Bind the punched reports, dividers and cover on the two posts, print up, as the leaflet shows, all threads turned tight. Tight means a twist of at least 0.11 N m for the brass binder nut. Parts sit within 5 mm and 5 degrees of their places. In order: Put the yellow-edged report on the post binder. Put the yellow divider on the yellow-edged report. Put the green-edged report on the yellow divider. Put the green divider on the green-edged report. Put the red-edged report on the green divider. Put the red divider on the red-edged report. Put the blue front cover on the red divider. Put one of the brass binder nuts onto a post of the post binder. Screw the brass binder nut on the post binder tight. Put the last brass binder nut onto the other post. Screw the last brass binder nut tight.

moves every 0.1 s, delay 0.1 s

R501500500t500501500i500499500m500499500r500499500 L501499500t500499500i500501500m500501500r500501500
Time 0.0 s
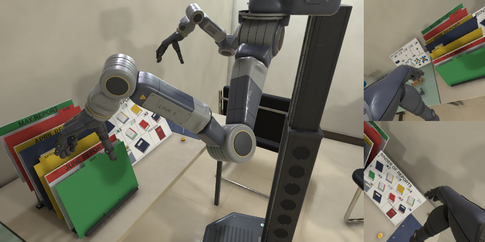C528 R488574549500600500404500527096t515488623i521606624m504606625r487607622l472604602e563565587 L446586377500600500596500473096t515512623i521394624m504394625r487393622l472396602e531580377

R489501502498504502500t500509501i500491501m500491500r500491500l500493504 L508505508500499500500t500491501i500509501m500509500r500509500l500507504
R469503504495511504500t500512501i500487501m500488500r500488500l500491505 L519515519500497500500t500488501i500513501m500512500r500512500l500509505
R456505505493516506500t500515501i500487501m500488500r500488500l501491504 L526521527500495500500t500485501i500514501m500512500r500512500l501509504
R452505505493517507500t500513500i500488500m500488500r500488500l501490504e473499489 L527522529500495500500t500487500i500512500m500512500r500512500l501510504
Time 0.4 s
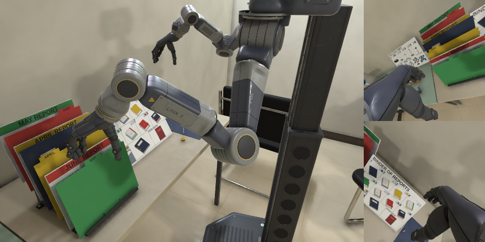C528 R479575549496600495407499538082t515498624i521594625m504596625r487596622l472597606e560565585 L451591382500600500597500476082t515502624i521406625m504404625r487403622l472403606e534584380

R452505505493517507500t500512500i500489500m500488500r500488500l500492502e473498488 L527522529500495500500t500488500i500511500m500512500r500512500l500508502
R453505505493518507500t500513500i500490500m500488500r500488500l500487501e473498486 L528522528500495500500t500487500i500510500m500512500r500512500l500513501
R454505505493518507500t500512500i500489500m500488500r500488500l500488500e473497485 L528522528500496500500t500488500i500511500m500512500r500512500l500512500
R453504505493517508500t500510500i500488500m500488500r500488500l500488500e473496484 L527522528500496500500t500490500i500512500m500512500r500512500l500512500
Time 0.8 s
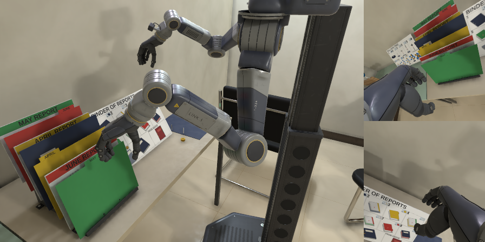C528 R455578551484598485423497563047t515516625i521578626m504579625r488579622l473580609e545564577 L463602397499600500599501484047t515484625i521422626m504421625r488421622l473420609e549598399

R453504504493517508500t500509500i500487500m500488500r500488500l500488500e472495482 L527522528500495499500t500491500i500513500m500512500r500512500l500512500
R453504504493518507500t500509500i500494500m500495500r500495500l500495500e471492480 L527523528500495499500t500491500i500506500m500511500r500511500l500507500
R452505505493518507500t500503500i500495500m500495500r500495500l500495500e470490477 L527523528500496500500t500497500i500506500m500505500r500505500l500505500
R452504505493517508500t500504500m500496500e471488475 L527522528500496500500t500496500m500503500r500503500l500503500
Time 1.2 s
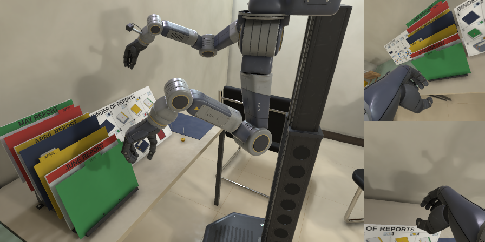C528 R433581552470593481442498581027t515526625i521567626m504569625r488569622l472570609e533561568 L474612409499600500600501491025t515474625i521433626m504434625r488434622l472430609e560602427

R466503503495513506500t500504499i500496499m500498499e478490480 L527522529500495500500t500497499i500504499
R486500501t501512497i500493498m500496499e490495491 L527523529500495499500t501488497i500506498m500504499
Rt500501500i500501500m500499500e498499498 L521517521500497499500t500498500i500499500m500501500
R502498500500500501500t500497501i500503501 L511507509
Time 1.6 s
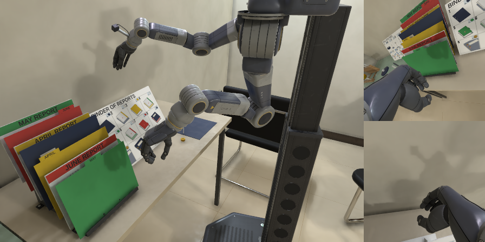C528 R423581552464591480451500587014t516534623i521562625m504564625r488566622l472568609e527558563 L484621421500600500600500498014t516466623i521439625m504437625r488435622l472433609e572593456

Li500497501
Ri500501500 Lm500499500
R500500498 Lt500501500
hold
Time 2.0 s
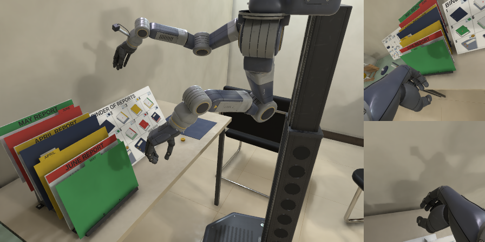C528 R423581552463591480451500587022t515529624i521565625m504565625r488566622l472568609e527558563 L484622421500600500600500498019t515470624i521436626m504436625r488435622l472433609e572593457

hold
R503498499 L503499500
hold
hold
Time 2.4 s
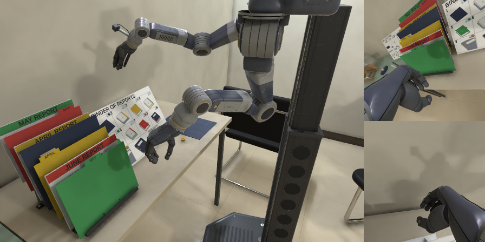C528 R424581552463591480451500587022t515529624i521565625m504565625r488566622l472568609e527558563 L485621421500600500600500498020t515471624i521436626m504436625r488435622l472433609e573593457

hold
B500500501
B502501509
B506504523
L500500499 B509506538
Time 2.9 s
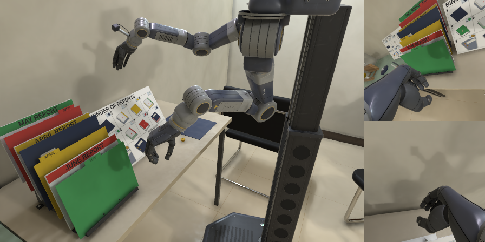C528 R422581549463591479450500586022t515529624i521565625m504565625r488566622l472568609e523558561 L485621419500600500600500500020t515471624i521436626m504436625r488435622l472433609e572593456

B512508550
B514510561
B516511568
B517512571
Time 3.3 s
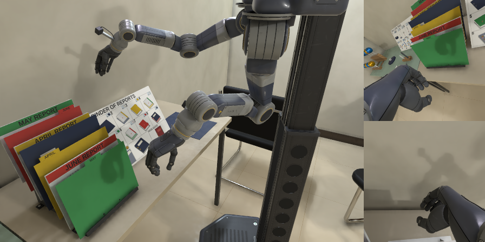C528 R407581524467591474438500579022t515529624i521565625m504565625r488566622l472568609e508558550 L487621404500600500599500513020t515471624i521436626m504436625r488435622l472433609e569593452

B517512570
B516511567
B514510560
B511508550
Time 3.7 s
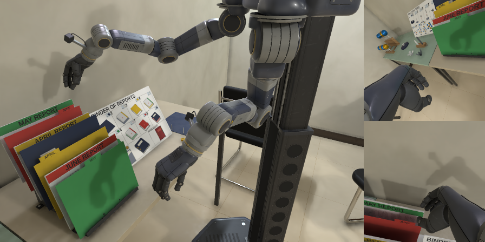C528 R390581475474591467422500562022t515529624i521565625m504565625r488566622l472568609e480558523 L496622377500600500593500536020t515471624i521436626m504436625r488435622l472433609e564593443

B508506538
B505503524
B503501509
hold
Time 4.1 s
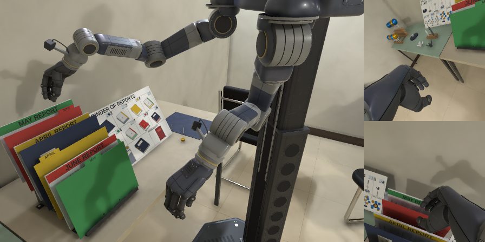C528 R387581453477591465416499554022t515529624i521565625m504565625r488566622l472568609e473558513 L502622367500600500589500545020t515471624i521436626m504436625r488435622l472433609e563593441

hold
hold
hold
hold
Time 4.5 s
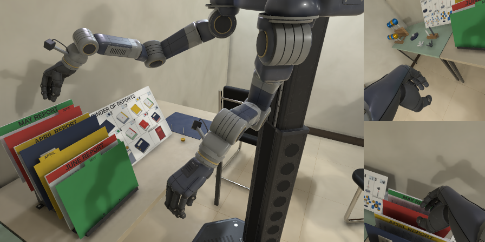C528 R386581455477591465416500554022t515529624i521565625m504565625r488566622l472568609e473558513 L502621368500600500589500545020t515471624i521436626m504436625r488435622l472433609e563593441

hold
hold
hold
R502516496500499500500
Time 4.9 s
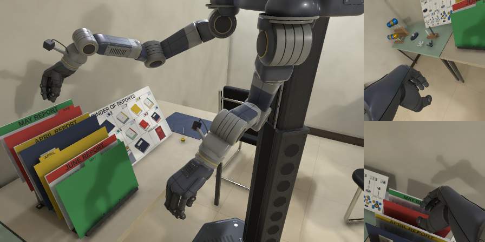C528 R386581454477591465416500554022t515529624i521565625m504565625r488566622l472568609e473558513 L502621368500600500589500545020t515471624i521436626m504436625r488435622l472433609e563593441

R502532490500498500500
R502539488
R502536490499499500500
R503533493
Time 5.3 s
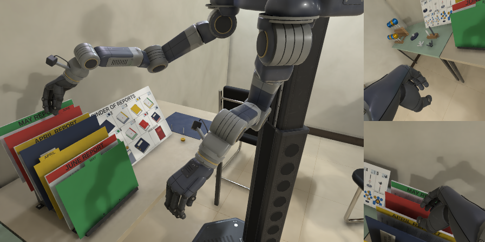C528 R387596450478591464415500552022t515529624i521565625m504565625r488566622l472568609e476564510 L502621368500600500589500545020t515471624i521436626m504436625r488435622l472433609e563593441

R503529496500499501500r500499500l500499500e505508498
R504525498
R505523498t500501500r500499500
R506522496i500499500m500499500
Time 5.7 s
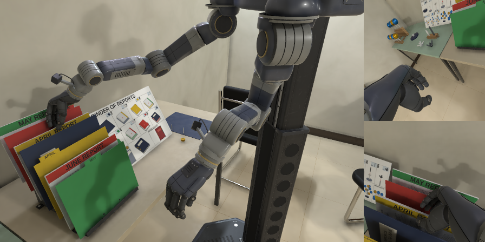C528 R388607449478591464414500551022t515528624i521565625m504565625r488566622l472567609e478567510 L502621368500600500589500545020t515471624i521436626m504436625r488435622l472433609e563593441

R507520497
R505512498
hold
hold
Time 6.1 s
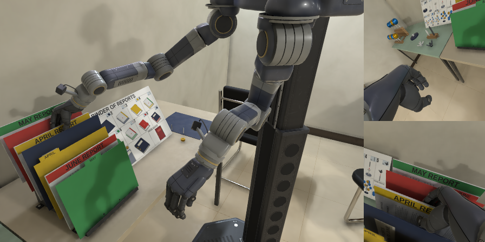C528 R390614448478591464414500551020t515530624i521564625m504564625r488565622l472567609e480571509 L502621368500600500589500545020t515471624i521436626m504436625r488435622l472433609e563593441

Rt500504500i500496500m500496500r500495500l500496500
Rt500505500i500495500m500495500l500495500
Ri500495500m500495500r500494500l500495500
Rt500504500i500495500m500495500r500494500l500495500
Rt500504500i500499500m500495500r500494500l500495500
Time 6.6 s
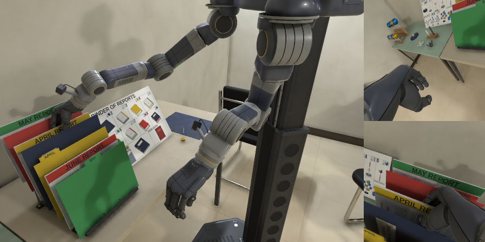C528 R390614448478591464414500551011t515534624i521560626m504559625r488560622l472563609e480571509 L502621368500600500589500545020t515471624i521436626m504436625r488435622l472433609e563593441

Rt500504500i500501500m500495500r500494500l500494500
Rt499504500m500495500r500495500l501494500
Rt500501500i500498500m500499500
Rt501509496i500494498m500498498r500497499
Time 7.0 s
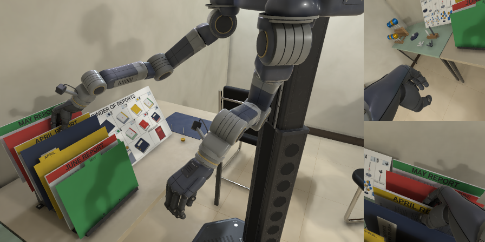C528 R390614448478591464414500551005t515537625i521560626m504555626r487554622l472555609e480571509 L502621368500600500589500545020t515471624i521436626m504436625r488435622l472433609e563593441

Rt502517493i499490497m500496497r500497498l500499500
R502498500t502521491i499490496m500495497r501496498
R502486500l500498499
R501471500m501494497
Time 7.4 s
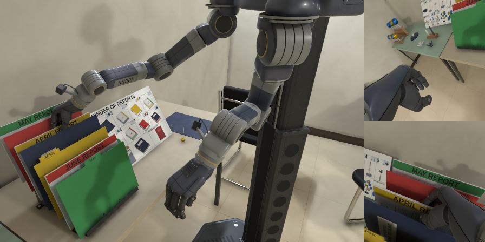C528 R390614447478591464414500551001t516539624i520556625m504554625r487553622l472554610e480570509 L502622368500600500589500545020t515471624i521436626m504436625r488435622l472433609e563593441

R500459500e490485503
R501454501e489482503
R502450501i500490496e489481502
R502449500e489480500
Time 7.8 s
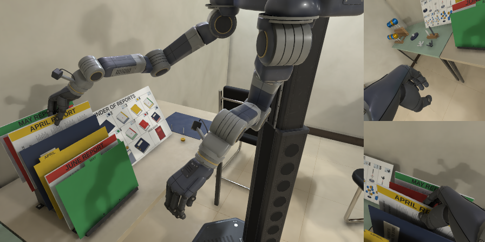C528 R390599447478591464414500551001t516539624i520556625m504554625r488552622l472552609e477566511 L502621368500600500589500545020t515471624i521436626m504436625r488435622l472433609e563593441

R501449500e488478498
R501448500e488476496
R502448500e489475495
R502449500e490474495
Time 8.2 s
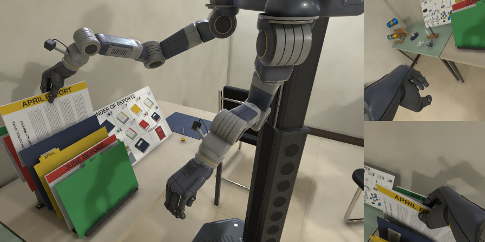C528 R390577448478591464414500551001t516539624i521556624m504554625r488552622l472552609e472557510 L502621368500600500589500545020t515471624i521436626m504436625r488435622l472433609e563593441

R501449500e490472493
R501449500e491470492
R502449499e492468491
R502452500e494470491
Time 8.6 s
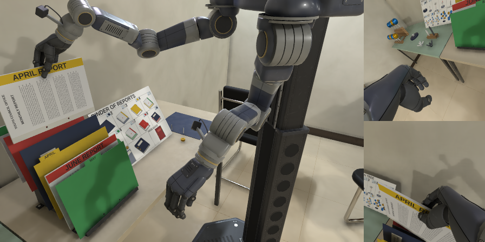C528 R389555448478591464414500551001t516539624i521556624m504553625r488551621l472552609e468545508 L502621368500600500589500545020t515471624i521436626m504436625r488435622l472433609e563593441

R502470500t501520492i499491497m500496498e497481495
R502489500
hold
hold
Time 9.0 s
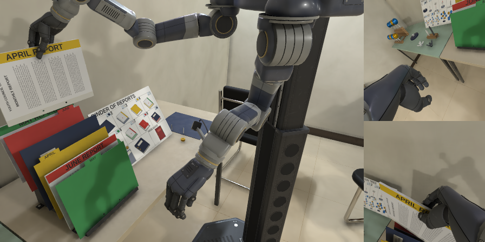C528 R390543447478591464414500551001t516539624i520556625m504554625r488551621l472552609e466537506 L502622368500600500589500545020t515471624i521436626m504436625r488435622l472433609e563593441

B498498498
B494490492
B487480483
R503498506499500500500 B479470474
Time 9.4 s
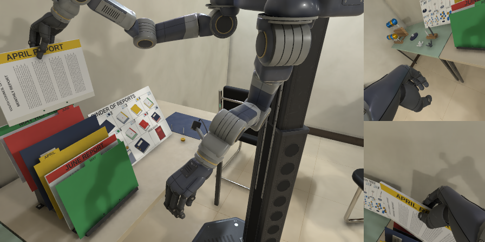C528 R390543450478591464415500552001t516539624i520556625m504554625r488551621l472552609e468537509 L501622369500600500590499544020t515471624i521436626m504436625r488435622l472433609e563593443

R504498511 B473461466
B468454461
B465450457
B463449455
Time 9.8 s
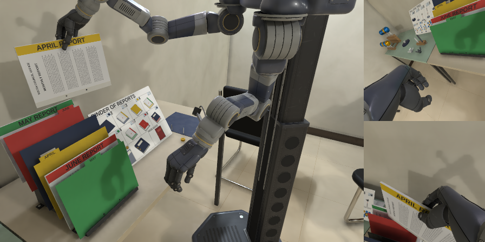C528 R398543487474590466420500560001t516539624i520556625m504554625r488551621l472552609e481537537 L501621395500600500594500535020t515471624i521436626m504436625r488435622l472433609e570592462

B464450455
R501498496 B466452458
Rt500519492i500490496 B469456462
B473462467
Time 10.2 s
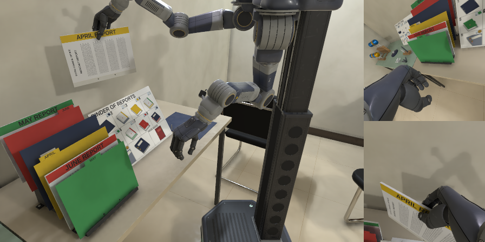C528 R415543535470590470429500570001t516539624i520556625m504554625r488551621l472552609e503537573 L505621430500600500597500522020t515471624i521436626m504436625r488435622l472433609e581593486

B480471474
B487480482
B494490491
hold
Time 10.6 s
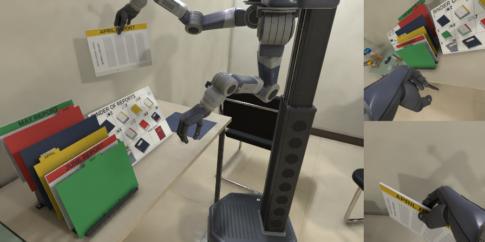C528 R429542563467590472435500576001t516539624i521556625m504554625r488551621l472552609e519537593 L509621452500600499599500514020t515471624i521436626m504436625r488435622l472433609e590593500

hold
hold
hold
hold
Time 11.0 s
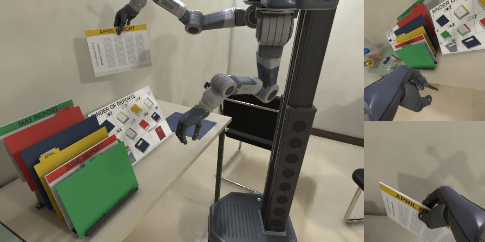C528 R427543562468591473435500576001t516539624i521556625m504554625r488551621l472552609e520537593 L508622451501600500599499514020t515471624i521436626m504436625r488435622l472433609e590593501

hold
hold
hold
hold
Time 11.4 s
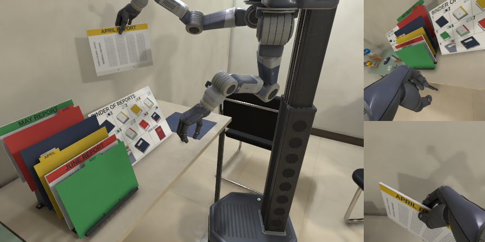C528 R429543564467590472435500576001t516539624i521556625m504554625r488551621l472552609e520537594 L509621452500600500599500514020t515471624i521436626m504436625r488435622l472433609e590593501

R523499504495502500500
R546500511490505501500
R556501515488506501500
R556502515488506500500e522528525
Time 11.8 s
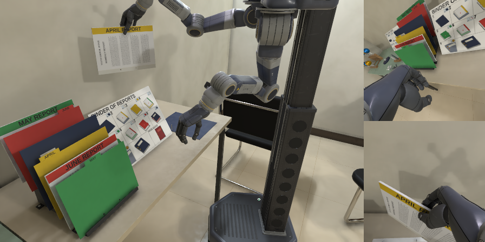C528 R440543566465587466439507579001t516539624i521556625m504554625r488551621l472552609e525546602 L509622451500600500599500514020t515471624i521436626m504436625r488435622l472433609e590593501

R554505514488506500500e523528521
R552507513487507500500e525530518
R551510513487507500500e527531515
R551512514487507500500t499519492m500497499r500499499e533526521
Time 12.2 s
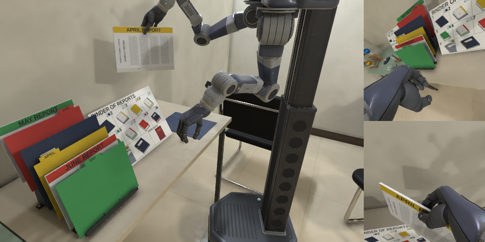C528 R462546573461579454447521582001t516539624i521556625m504554625r488551621l472552609e536559611 L509621452500600500599500514020t515471624i521436626m504436625r488435622l472433609e590593501

R551514515486507500500e541520528
R551517515485507500500e549518529
R549521515485507500500e556521525
R547524515485507500500e560528513
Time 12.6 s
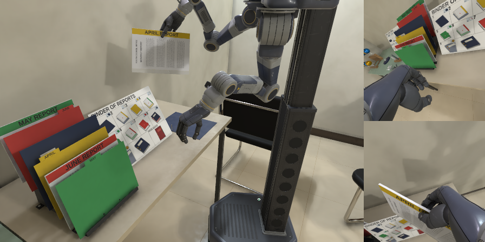C528 R480551579455570444454536581001t515539624i521556625m504554625r488552621l472552609e550566620 L509621452500600500599500514020t515471624i521436626m504436625r488435622l472433609e590593501

R545527515485507500500e561541495
R543530515484507500500e560547475
R540533514484507500500e558549457
R537535513485507501500e552546440
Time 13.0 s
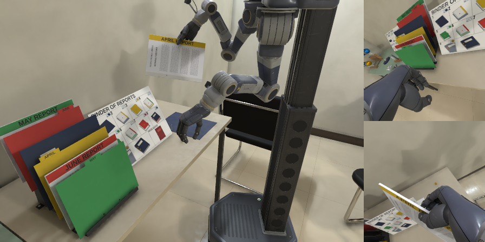C528 R499563586449556435463554576001t515539624i521555624m504554625r488552621l472552609e577582619 L509621452500600500599500514020t515471624i521436626m504436625r488435622l472433609e590593501

R533539513485508501500e541541424
R529538512486507500500e524530418
R517523506491504500500e508514447 Le506502492
Re501504483 Le511506484
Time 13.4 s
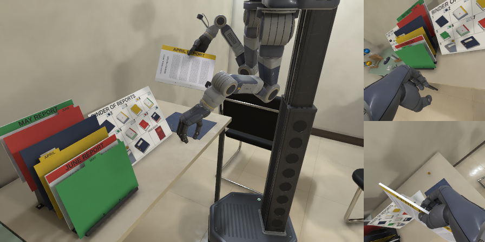C528 R513579593441540430471570565001t515539624i521555624m504554625r487552621l472552609e596600588 L509621452500600500599500514020t515471624i521436626m504436625r488435622l472433609e590593501

R501501499t501520491i500492497r500499500 Le512507481
Le510506482
Le509505483
Le509504484
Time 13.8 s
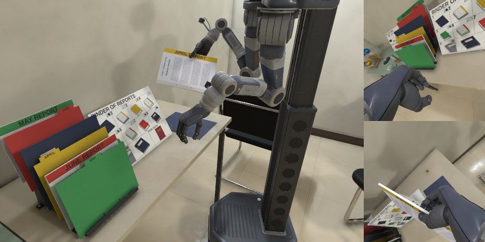C528 R514581593440539430471571564001t515538624i521555624m504554625r487552621l472552609e596601584 L509622452500600500599500514020t515471624i521436626m504436625r488435622l472433609e595595494

Le508503484
Le507503485
R504505501497501500500 L500503505500500499500e508502485
R512522507492504501500 L497512523498501496500e510500486
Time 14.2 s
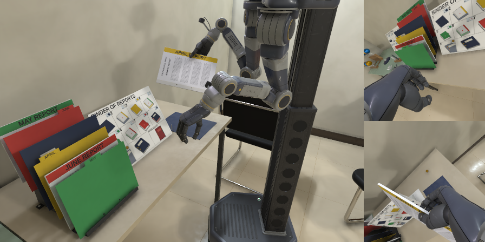C528 R514581593440539430471571564001t515538624i521555624m504554625r487552621l472552609e596601584 L509621452500600500599500514020t515471624i521436626m504436625r488435622l472433609e599597487

R519538511487507502500 L495520540497501494500e508500488
R520547511485508501500e484499438 L494523547497501493500
R517550510485507501500e492496458 L494524547497501493500
R515551509486506500500e497495473 L494523547497501493500
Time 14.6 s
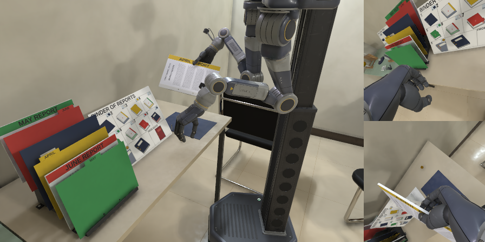C528 R521598598433525430477582552001t515538624i521555624m504554625r487553622l472552609e592601557 L506630469510599496599491513020t515471624i521436626m504436625r488435622l472433609e601598479

R513550510487507500500e497496484 L494523548497501492500
R510551510487507501500 L493523548497501492500
R506551508487507501500 L493524546497501493500
R504548508488507500500t502521492r501497499 L494524546498501493500
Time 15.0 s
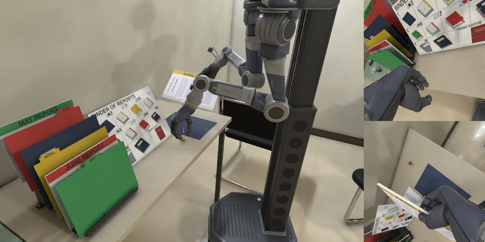C528 R525620603426510433480591536002t515538624i521555624m504555625r487553622l472552609e591600552 L502641490521597491597480512020t515471624i521436626m504436625r488435622l472433609e584602464

R502546507489506500500 L495524546498501493500
R501543506490505500500 L494523546497501493500
R500540505490505500500 L494523547498501492500
R499537505491504501500 L493523548498501492500
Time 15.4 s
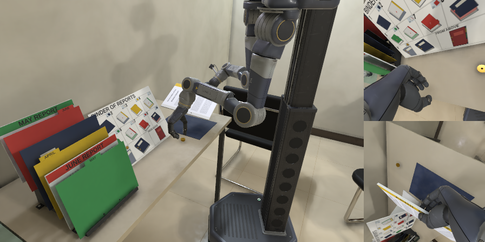C528 R525638606421501439483596524002t515538624i521555624m504555625r488553622l472552609e591601555 L500650507530594485595471511020t515471624i521436626m504436625r488435622l472433609e560599456

R498535504492504500500 L494523548498501493500
R498533503493504500500 L494522547498501493500
R499528502494504500500 L495520541499501494500
R500516501496502500500 L498511524500500497500
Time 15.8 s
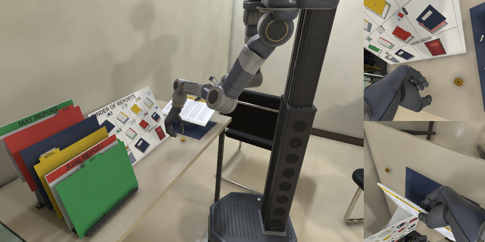C528 R523656608417493445484598512002t515538624i521555624m504555625r488553622l472552609e592602564 L495661530542589481591459511020t515471624i521436626m504436625r488435622l472433609e536588477

hold
L502500498
hold
hold
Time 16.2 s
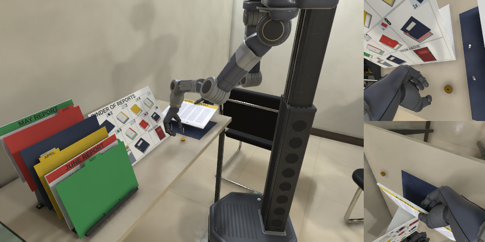C528 R523658609416492446484598510002t515538624i521555624m504555625r488553622l472552609e592602565 L495663534544588481590458511020t515471624i521436626m504436625r488435622l472433609e535587479

hold
R500499500
Rt503521491
R500498499
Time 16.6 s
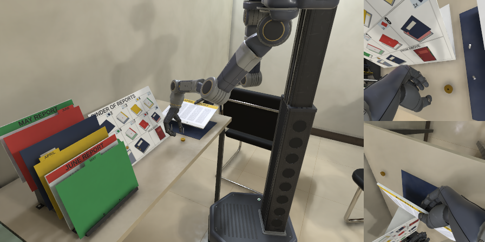C528 R523658609416492446484598510002t515538624i521555624m504555625r488553622l472552609e592602565 L495663534543588481590458511020t515471624i521436626m504436625r488435622l472433609e535587479

hold
hold
R500499498499500501500
R496502493499500502500
R492505487499500503500
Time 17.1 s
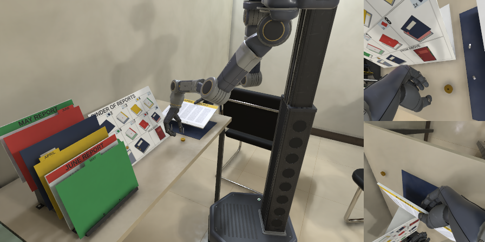C528 R523658609416492446484598510001t515539624i521555624m504555625r488553622l472552609e592602565 L495663534543588481590458511020t515471624i521436626m504436625r488435622l472433609e535587479

R490507485500500503500
R491507488500500503500
R495507492
R498507495
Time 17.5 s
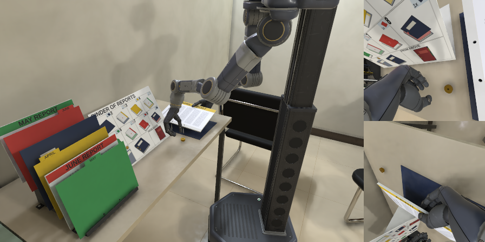C528 R519661603417489446480598510001t515539624i521555624m504555625r488553622l472552609e592602564 L495663534543588481590458511020t515471624i521436626m504436625r488435622l472433609e535587479

R500508497
R500507498
R501504499
hold
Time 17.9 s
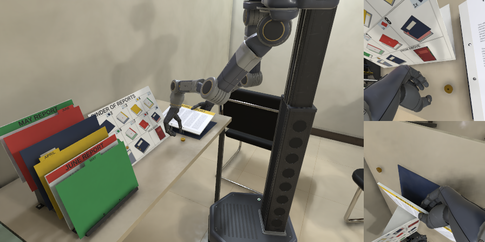C528 R518665602417489446480598510001t516539624i521555624m504555625r488553622l472552609e592602566 L495663534543588481590458511020t515471624i521436626m504436625r488435622l472433609e535587479

hold
hold
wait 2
R501498498
hold
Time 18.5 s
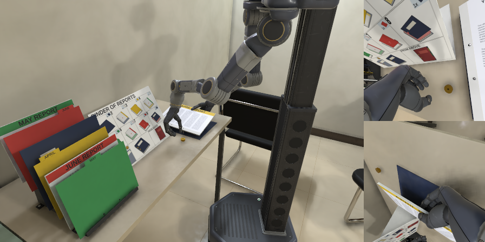C528 R518665602417489446480598510001t516539624i521555624m504555625r488553622l472552609e592602566 L495663534543588481590458511020t515471624i521436626m504436625r488435622l472433609e535587479

hold
hold
R500502499500500500500
R500505499501500499500
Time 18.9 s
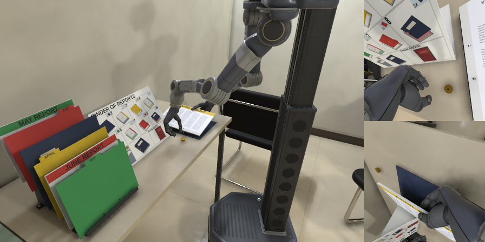C528 R518666602417489446481598510001t516539624i521555624m504555625r488553622l472552609e592602566 L495663534543588481590458511020t515471624i521436626m504436625r488435622l472433609e535587479

R500504498503500497500
R500502498506500495500
R500500498508500494500
R500500498508501493500
